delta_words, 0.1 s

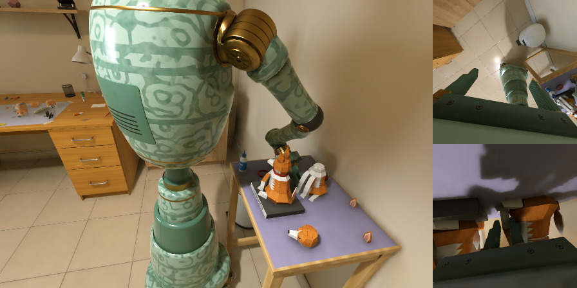R 354 562 632, 35 49 -79, 90 6 44, 19. L -73 241 1144, 0 100 0, 81 0 -58, 110. Base. Camera 606, 1 53 85, 100 -3 0

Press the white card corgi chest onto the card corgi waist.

R left 1 up 2 away 3 tipaway 0 open 11 L right 0 B500500500
